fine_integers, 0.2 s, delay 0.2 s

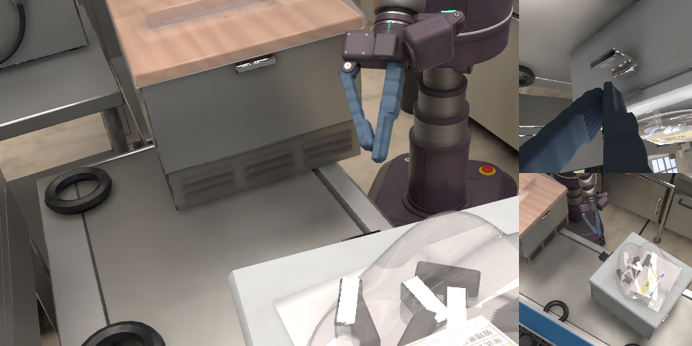R 704 18 854, 72 2 -69, -1 100 2, 0. Camera 1431 226 1392, -70 -39 -59, -40 91 -13
70415,1790,85436,-53,23362,281,0

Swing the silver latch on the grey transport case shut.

71817,827,81547,-8,21003,285,0
